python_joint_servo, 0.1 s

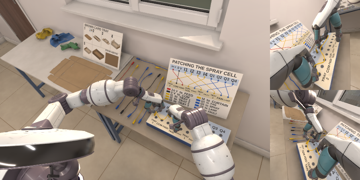R joints 61 43 -34 121 62 -78 10, 619 -102 146, -11 10 -99, 71 71 -1, 49, tips 21 10 153, 22 105 155, 8 55 93. L joints 75 41 -56 113 62 -66 17, 653 25 107, -15 -12 -98, -71 71 2, 0, tips 25 -46 134, 28 -65 136, 9 -56 79. Torso joints 422. Base. Camera 165 -299 1084, 46 43 -78, 54 -83 -14
right.servo_j([1.067, 0.742, -0.601, 2.117, 1.077, -1.360, 0.170])
right.gripper.move(0.049)
right.move_thumb(0.021, 0.010, 0.153)
right.move_index(0.022, 0.105, 0.155)
right.move_middle(0.008, 0.055, 0.093)
left.servo_j([1.315, 0.715, -0.979, 1.968, 1.082, -1.156, 0.305])
left.gripper.move(0.000)
left.move_thumb(0.025, -0.046, 0.134)
left.move_index(0.028, -0.065, 0.136)
left.move_middle(0.009, -0.056, 0.079)
torso.move(0.422)
base.move(0.000, 0.000, 0.000)

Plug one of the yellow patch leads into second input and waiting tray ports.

right.move_thumb(0.022, 0.010, 0.153)
right.move_middle(0.008, 0.054, 0.093)
left.servo_j([1.312, 0.702, -0.985, 1.956, 1.072, -1.151, 0.304])
left.move_thumb(0.024, -0.050, 0.132)
left.move_index(0.029, -0.060, 0.132)
